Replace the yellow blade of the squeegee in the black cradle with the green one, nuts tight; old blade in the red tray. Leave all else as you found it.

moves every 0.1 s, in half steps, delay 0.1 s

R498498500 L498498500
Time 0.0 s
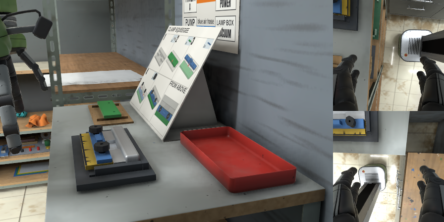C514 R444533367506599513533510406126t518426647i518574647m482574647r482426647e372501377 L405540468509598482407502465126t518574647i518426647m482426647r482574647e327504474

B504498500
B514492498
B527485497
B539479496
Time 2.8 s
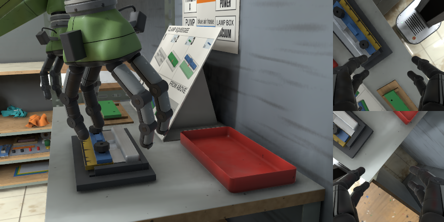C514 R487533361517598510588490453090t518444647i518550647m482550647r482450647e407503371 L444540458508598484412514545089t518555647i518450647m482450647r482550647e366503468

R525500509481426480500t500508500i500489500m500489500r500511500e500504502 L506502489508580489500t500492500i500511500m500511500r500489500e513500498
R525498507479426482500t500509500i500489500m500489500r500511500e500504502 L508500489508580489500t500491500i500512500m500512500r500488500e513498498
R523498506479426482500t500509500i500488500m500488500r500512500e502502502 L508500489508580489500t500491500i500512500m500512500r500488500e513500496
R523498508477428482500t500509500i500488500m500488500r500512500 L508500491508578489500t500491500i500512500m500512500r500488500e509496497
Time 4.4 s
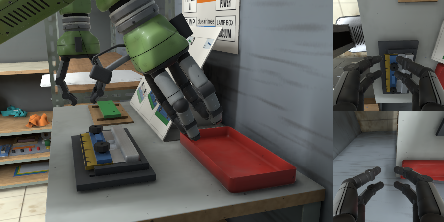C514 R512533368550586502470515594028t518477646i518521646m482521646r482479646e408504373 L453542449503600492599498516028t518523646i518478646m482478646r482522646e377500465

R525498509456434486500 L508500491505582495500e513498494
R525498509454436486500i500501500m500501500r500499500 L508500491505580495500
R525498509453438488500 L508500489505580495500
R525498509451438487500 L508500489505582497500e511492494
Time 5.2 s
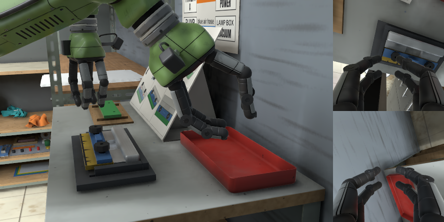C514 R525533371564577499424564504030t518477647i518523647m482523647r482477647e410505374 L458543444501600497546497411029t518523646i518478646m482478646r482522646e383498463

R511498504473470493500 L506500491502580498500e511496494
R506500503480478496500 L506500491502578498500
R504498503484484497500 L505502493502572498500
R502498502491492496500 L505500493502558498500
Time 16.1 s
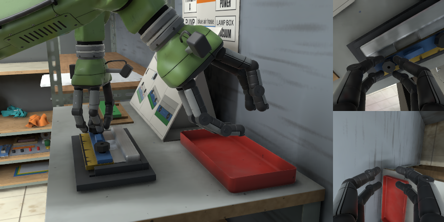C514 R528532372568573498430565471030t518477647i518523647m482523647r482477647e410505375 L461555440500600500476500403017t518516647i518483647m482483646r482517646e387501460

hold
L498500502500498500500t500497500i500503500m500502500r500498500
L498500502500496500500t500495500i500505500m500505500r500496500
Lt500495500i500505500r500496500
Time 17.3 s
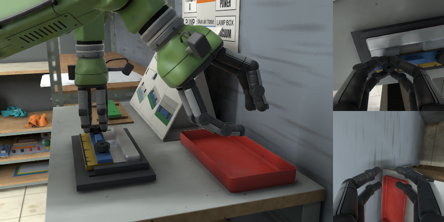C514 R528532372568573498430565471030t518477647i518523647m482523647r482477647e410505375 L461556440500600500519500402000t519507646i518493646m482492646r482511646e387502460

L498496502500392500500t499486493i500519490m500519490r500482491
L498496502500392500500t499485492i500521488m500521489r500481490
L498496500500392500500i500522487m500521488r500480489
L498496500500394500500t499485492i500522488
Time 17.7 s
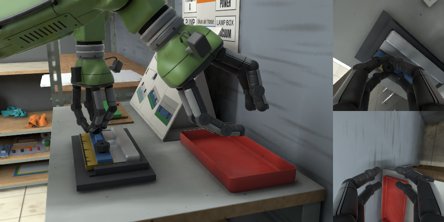C514 R528532372568573498430565471030t518477647i518523647m482523647r482477647e410505375 L461556440500600500585500447000t519506646i518494645m482494645r482507645e387506460

L498496500498392500500
L498496502500394500500
L498496502500392500500
L498496502500394500500
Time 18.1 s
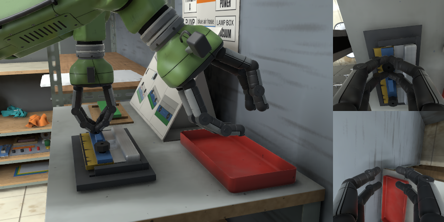C514 R528532372568573498430565471030t518477647i518523647m482523647r482477647e410505375 L461556440500600500597500526000t519506646i518494645m482494645r482506644e388510460

L498496502500392500500
L498496500500392500500
L498496500500392500500
L498496502500394500500
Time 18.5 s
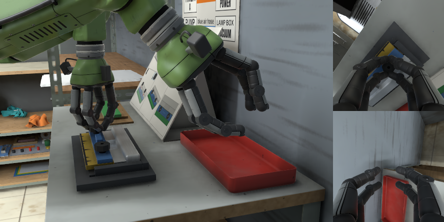C514 R528532372568573498430565471030t518477647i518523647m482523647r482477647e410505375 L461556440500600500547500588000t519506646i518494645m482494645r482506644e389513460

L498496502500394500500
L498498502500394500500
L498496502498392498500
Re502502500 L498496502498392498500e500500500
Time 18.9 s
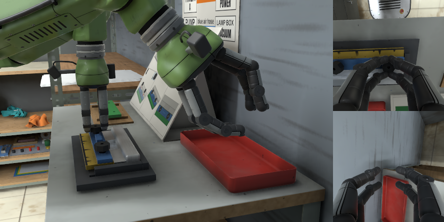C514 R528532372568573498430565471030t518477647i518523647m482523647r482477647e410505375 L461556440500600500468500595000t519506646i518494645m482495645r482505644e390516459

L498496502500392500500
L498496502500394500500
L498498502500394500500
L498496502500392500500
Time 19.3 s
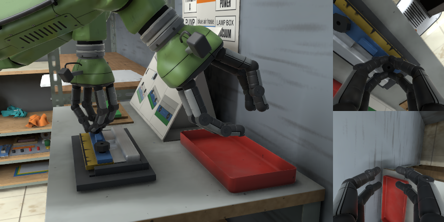C514 R528532372568573498430565471030t518477647i518523647m482523647r482477647e410505375 L461555440500600500409500541000t519506646i518494645m482495645r482505644e390517459

L498496502500392500500
L498496500500392500500
L496496499500402500500
L496496501500438498500
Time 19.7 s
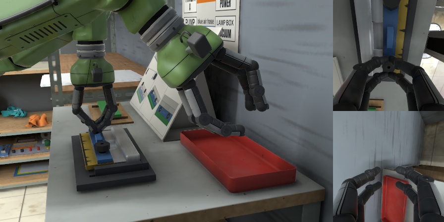C514 R528532372568573498430565471030t518477647i518523647m482523647r482477647e410505375 L461555440500600500408500461000t519506646i518494645m482495645r482505644e391520459

L498498502
L498498502500498500500
hold
Li500521488m500520489r500482490
Lt499491495i500514492m500513493r500489494
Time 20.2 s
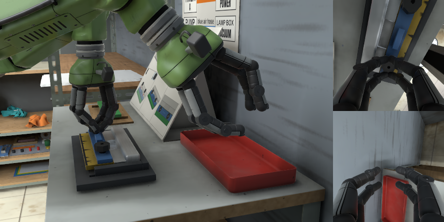C514 R528532372568573498430565471030t518477647i518523647m482523647r482477647e410505375 L461555440500600500416500446000t519506646i518494645m482495645r482505644e391521459

L498496500500504500500t499502499i500501498m500500499r500501500
L498496500500514500500t499509501i500491501m500490501r500510502
L498496502500528500500t499510501i500489501m500489501r500511502
L498498502500560500500t499510502i500489502m500489502r500510502
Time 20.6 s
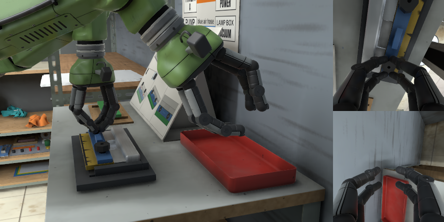C514 R528532372568573498430565471030t518477647i518523647m482523647r482477647e410505375 L461555440500600500412500452005t519511646i518490646m482490645r482510645e391520459

L496500501500592500500t500506501i500494501m500494501
L496500501500606500500t500501500i500499500m500499500r500501500
L498498502500606500500i500501500m500501500r500499500
L498500502500606500500t500498500
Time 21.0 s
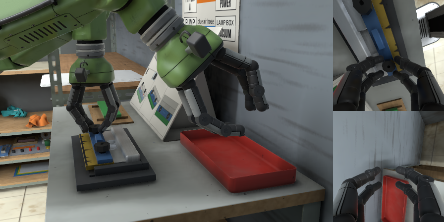C514 R528532372568573498430565471030t518477647i518523647m482523647r482477647e410505375 L461555440500600500402500519019t518518647i518483647m482483646r482517647e391519459

L498500502500608500500
L498498500500608500500t500499500
L496498499500608500500
L496498501500608498500
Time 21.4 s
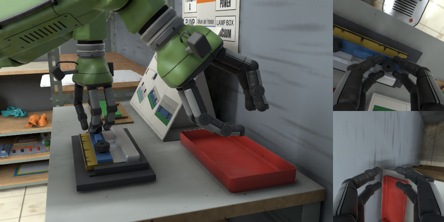C514 R528532372568573498430565471030t518477647i518523647m482523647r482477647e410505375 L461555440500600500447500585017t518516647i518483647m482484647r482516647e390516459

L498500502500608500500
L498500502500608500500
L498498502500608500500
L498498502500608500500
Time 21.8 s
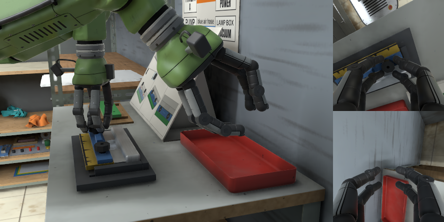C514 R528532372568573498430565471030t518477647i518523647m482523647r482477647e410505375 L461555440500600500528500596017t518516647i518483647m482484647r482516647e389514460

L498498500500608500500
L498498502500608500500
L498498502500608498500
L496500501498608498500
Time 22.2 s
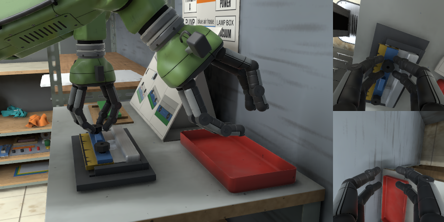C514 R528532372568573498430565471030t518477647i518523647m482523647r482477647e410505375 L461555440500600500589500545017t518516647i518483647m482484647r482516647e389510460

L496498499500608500500
L498498502500608500500
L498498502500608500500
L498500502500608500500
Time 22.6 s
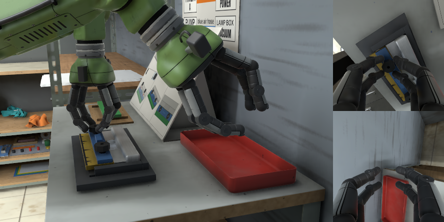C514 R528532372568573498430565471030t518477647i518523647m482523647r482477647e410505375 L461555440500600500593500464017t518516647i518483647m482484647r482516647e388507460

L498500500500608500500
L498498502500608498500
L496498501500608498500
L498498502500608500500
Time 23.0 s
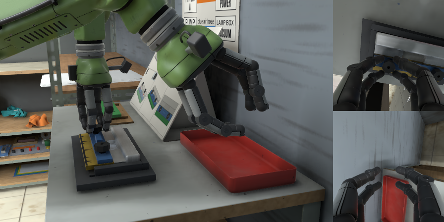C514 R528532372568573498430565471030t518477647i518523647m482523647r482477647e410505375 L461555440500600500537500407017t518516647i518483647m482484647r482516647e387504460

L498498502500600500500
L498500502500562500500
hold
hold
